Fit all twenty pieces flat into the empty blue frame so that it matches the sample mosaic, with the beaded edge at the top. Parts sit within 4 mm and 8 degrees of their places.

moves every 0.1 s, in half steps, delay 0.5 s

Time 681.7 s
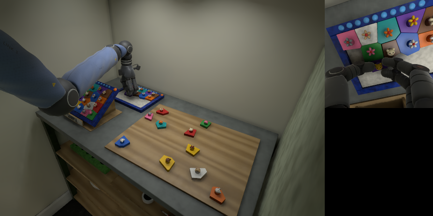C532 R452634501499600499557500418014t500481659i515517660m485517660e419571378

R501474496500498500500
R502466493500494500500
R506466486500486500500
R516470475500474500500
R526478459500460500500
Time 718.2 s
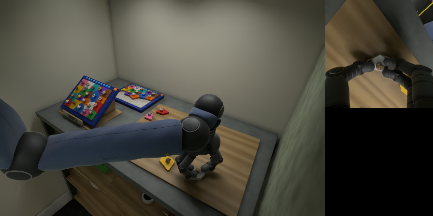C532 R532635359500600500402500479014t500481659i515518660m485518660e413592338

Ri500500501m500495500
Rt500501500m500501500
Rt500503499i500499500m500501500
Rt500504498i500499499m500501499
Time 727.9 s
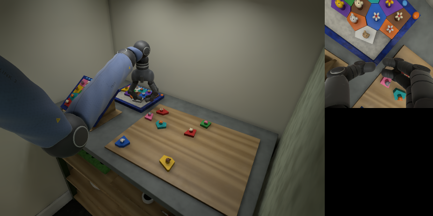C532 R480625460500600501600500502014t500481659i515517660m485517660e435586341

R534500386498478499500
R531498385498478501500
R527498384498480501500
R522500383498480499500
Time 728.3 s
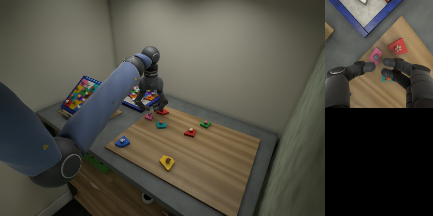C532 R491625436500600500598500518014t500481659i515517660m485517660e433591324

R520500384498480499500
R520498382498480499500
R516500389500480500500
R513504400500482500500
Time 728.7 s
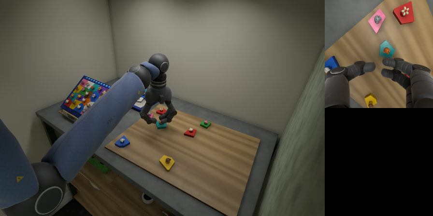C532 R499625409499600501594500535014t500481659i515517660m485517660e428595308

R509510422498486499500
R506514442498490499500
R504512463498494499500
R500508479
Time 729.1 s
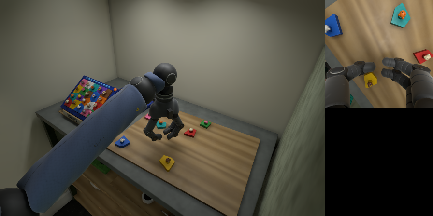C532 R504625386500600501588500547014t500481659i515517660m485517660e418597295

R499504490498498501500
hold
R498498499
hold
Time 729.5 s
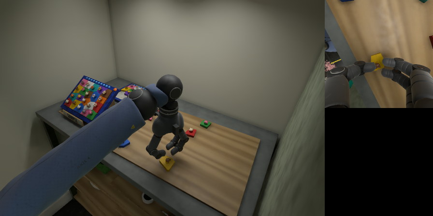C532 R506627371500600501583500555014t500481659i515517660m485517660e411597290

hold
hold
R496504501t500497500i500503500m500504500
R497512503
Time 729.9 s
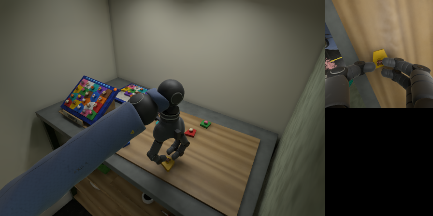C532 R506629369500600500583500557014t500481659i515517660m485517660e411597289

R498518501i500503500m500503500
R498522501
R498520499
R498514499
R498506499
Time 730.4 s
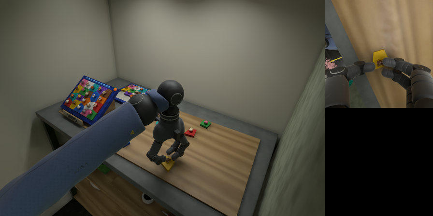C532 R506630369500600500583500556018t500479659i515519660m485520660e410597289

R498502499
hold
hold
Ri500500501
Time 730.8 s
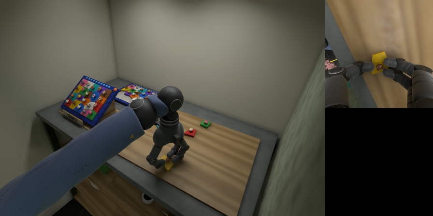C532 R506635370500600500583500556020t500478658i515520660m485520660e409598290

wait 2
Rt500505501i500496501m500496501
R498500499
Ri500495500m500495500
Rt500503500i500495500m500495500
Rt500498500i500495500m500495500
Ri500495500m500495500
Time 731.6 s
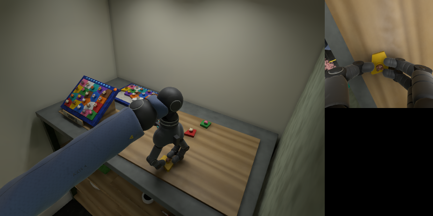C532 R506635370500600500583500556019t500479658i515520660m485520660e409598290

Ri500495500m500495500
Ri500495500m500495500
Ri500501500m500496500
Rt500502500i500500499m500501500
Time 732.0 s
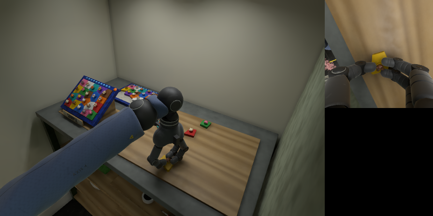C532 R506635370500600500583500556008t500483658i515514660m485514660e409598290

Rt500504498i500500499m500501499
Rt500504499
Ri500497500m500499500
R498496499m500498500
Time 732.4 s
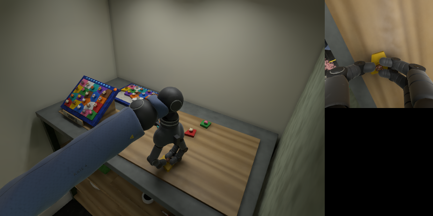C532 R506635370500600500583500556006t500481658i515510660m485509660e409598290

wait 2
R498494499
R498486499
R498478499
R498472499
R498470501
R497468505500498500500
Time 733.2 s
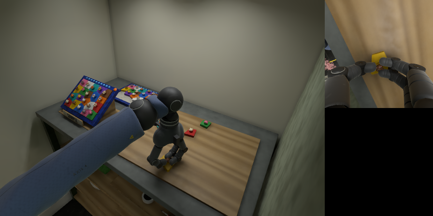C532 R506635370500600500583500556004t500483658i515510660m485510660e409598290

R495468520500494500500
R494472535500488500500
R490480559500482500500t500503499i500497498m500498499
R487488583500474500500
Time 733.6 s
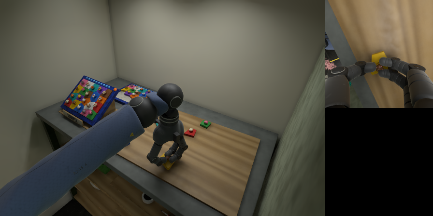C532 R506630370500600500583500556004t500483658i515510660m485510660e411597289

R482494603500468500500
R479496614500464500500
R475494622502462499500
R473494620502460499500
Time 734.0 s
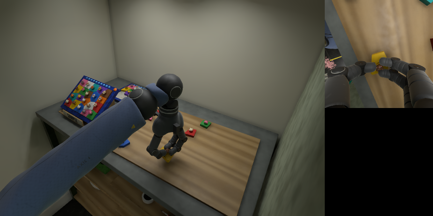C532 R505625375500600500579500562004t500483658i515510660m485510660e415597293

R468496618502460499500
R463496617502460501500
R457494617502460501500
R452494614502460499500
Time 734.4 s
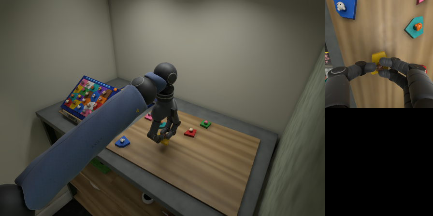C532 R502625398500600499561501579004t500483658i515510660m485510660e421596308

R446496609504460499500
R441496607504460501500
R436496604502460501500
R430496602502460499500
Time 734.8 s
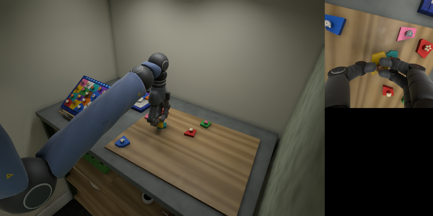C532 R495625424500600499535501594004t500483658i515510660m485510660e423593325

R425496599502460499500
R422496596502460499500
R417496593502462501500
R412496592502462501500
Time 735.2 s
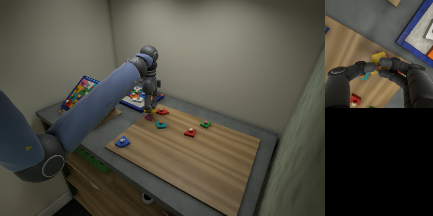C532 R482625451500600499502501600004t500483658i515510660m485510660e422589341

R417496587502462501500
R424498576502466501500
R438500560502474501500
R454502543502482499500
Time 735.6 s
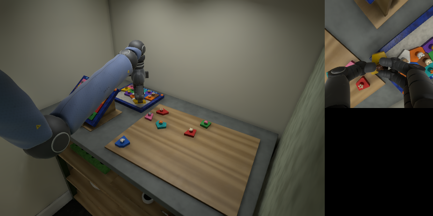C532 R468625470501600499476501597004t500483658i515510660m485510660e419585355

R470502525502488499500
R481502512502492501500
R491506505
R496512501
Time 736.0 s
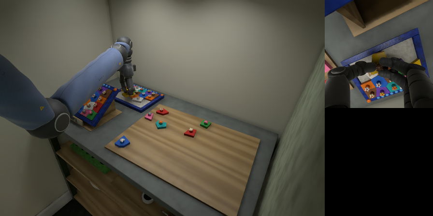C532 R451625489500600499452501587004t500483658i515510660m485510660e415579367

R498514499
R499512496
R499506498
hold
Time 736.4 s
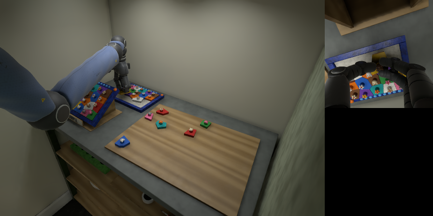C532 R446627494500600500444500583004t500483658i515510660m485510660e413578369

hold
hold
hold
hold
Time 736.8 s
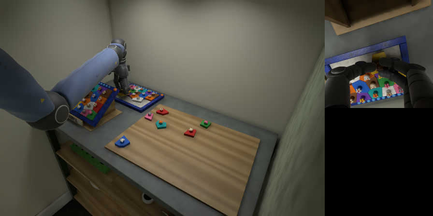C532 R446630494500600500444500583004t500483658i515510660m485510660e414578369

R494500495
R494502493
R494504495499500498500
R497504497
R499506498
R499506498
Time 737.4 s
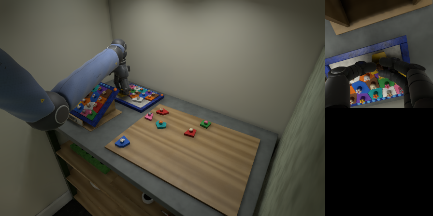C532 R446630494500600500444500583004t500483658i515510660m485510660e413578368

R500504500
R500504500
R500502500
R498502501
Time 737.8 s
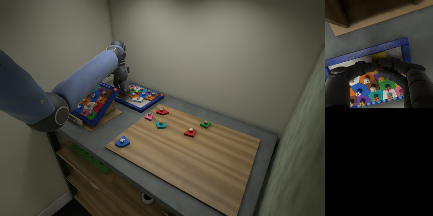C532 R445632493501600500444500583004t500483658i515510660m485510660e414579368

hold
R498500499
hold
hold
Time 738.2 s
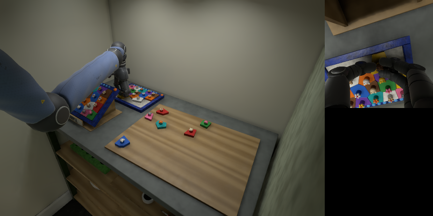C532 R446633494500600500444500583004t500483658i515510660m485510660e414579368

hold
hold
hold
Rt500502500i500499500m500499500
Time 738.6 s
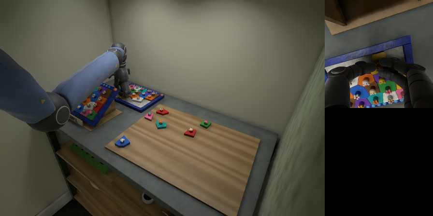C532 R446634494500600500444500583004t500483658i515510660m485510660e414579368

R498494499t500501500i500499500m500499500
Rt500498500i500502500m500502500
Rt500497499i500503499m500503499
Rt500496499i500504499m500504499
Ri500503500m500503500
Rt500500501i500505500m500505500
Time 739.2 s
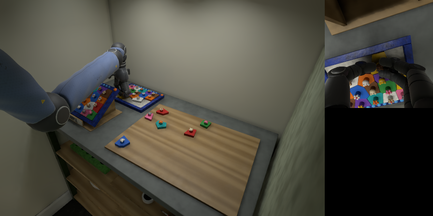C532 R446634494500600500444500583004t500483659i515510660m485510660e414579368

Rt500502501i500504501m500504501
hold
hold
R498490499
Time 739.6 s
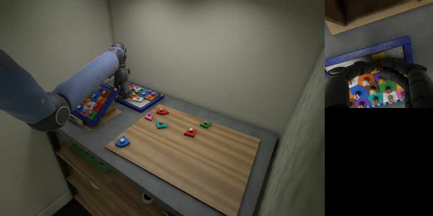C532 R446634494500600500444500583011t500479658i515513659m485513659e414579368

R498482499
R499474496
R504468491500502500500
R511466482500508500500
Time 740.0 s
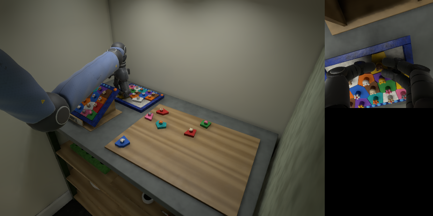C532 R446634494500600500444500583014t500481659i515517660m485517660e414579368

R523470471500514500500
R538478451500522500500
R553488432500530500500
R567496414498538501500
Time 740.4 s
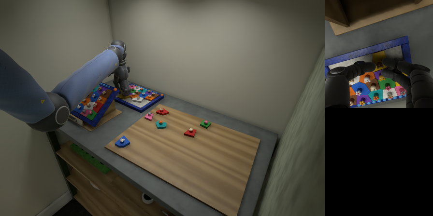C532 R447628493500600500446500584014t500481659i515517660m485517660e414579368

R576498405500544500500
R581498399500548500500
R582498397498548499500
R576500405498544499500
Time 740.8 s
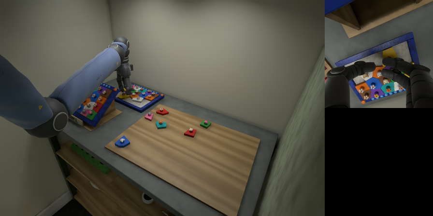C532 R454625483500600501459500591014t500481659i515517660m485517660e415582361

R567506416498540499500
R553510432498532501500
R539512449498524501500
R524512468499516498500
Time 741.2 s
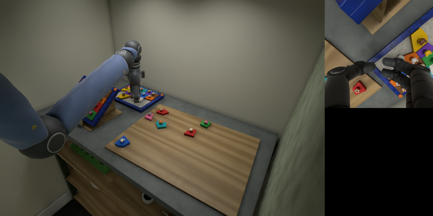C532 R472625462500600501492499600014t500481659i515517660m485517660e418588346

R513510482499508498500
R504502491
R499498496
hold
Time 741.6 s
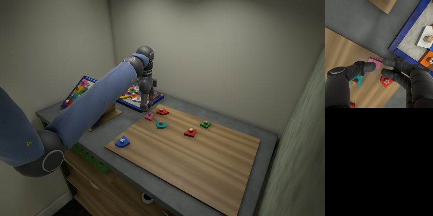C532 R484627447499600501517500599014t500481659i515517660m485517660e421591337

hold
hold
hold
R498502501t500497500i500503500m500503500
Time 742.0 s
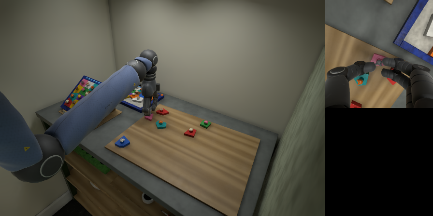C532 R486629444500600500521500598014t500481659i515517660m485517660e421591335

R496508501
R496516499m500503500
R498522499
R498520499
R498512499
R498506499
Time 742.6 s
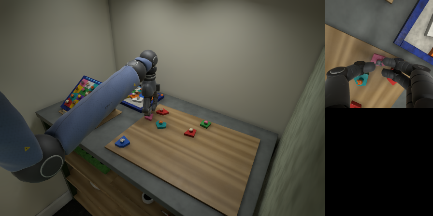C532 R486631445500600500521500598018t500479659i515520660m485519660e421591335

hold
hold
R499500498500498500500i500501500
hold
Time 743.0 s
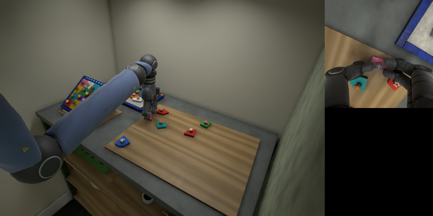C532 R486635445500600500521500598019t500478659i515520660m485520660e421592334

hold
hold
Rt500504500i500496500m500496500
Rt500505500i500495500m500495500
hold
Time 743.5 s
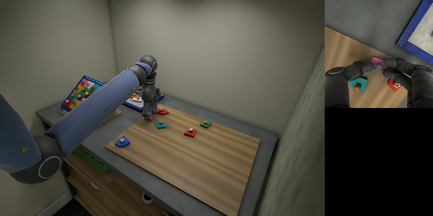C532 R486635445500600500520500598019t500478658i515520660m485520660e421591334

Rt500498500i500495500m500495500
Ri500495500m500495500
hold
Ri500496501m500496501
R497498497i500496501m500496501
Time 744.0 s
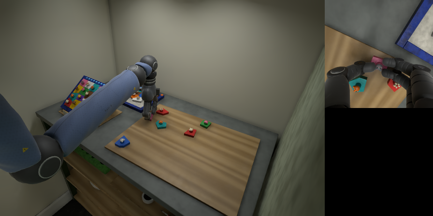C532 R486635445500600500520500598011t500482658i515516660m485516660e421592334

Rt500500501i500496501m500496501
Rt500502500i500500499m500500499
Rt500504499i500500499m500500499
hold
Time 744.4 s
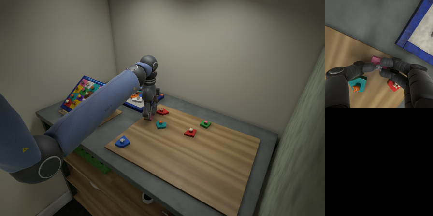C532 R486635445500600500520500598009t500479658i515511660m485511660e421591334

Rt500504499i500497499m500498499
hold
R498496499
Rm500498499
hold
R498490499
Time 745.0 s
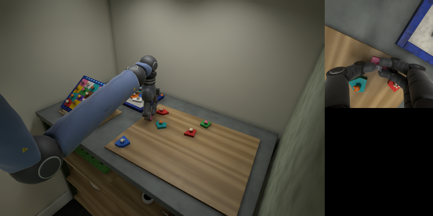C532 R486635444500600500520500598005t500482658i515509659m485509659e421592334

R498482499
R498474499
R498470501
R497468503499498498500
R493468506500492500500
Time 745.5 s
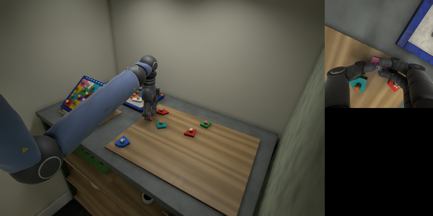C532 R486634444500600500520500598004t500482658i515509660m485509659e421592334

R487470514500480500500
R479472523500470500500
R471482536500454500500
R464492548498440501500
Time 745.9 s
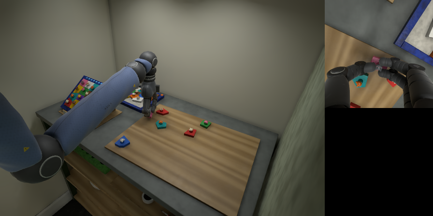C532 R486629445500600500519500598004t500482658i515509660m485509659e422591335

R455496559500428500500
R450496565500420500500
R450496565500416500500
R451496562500418500500
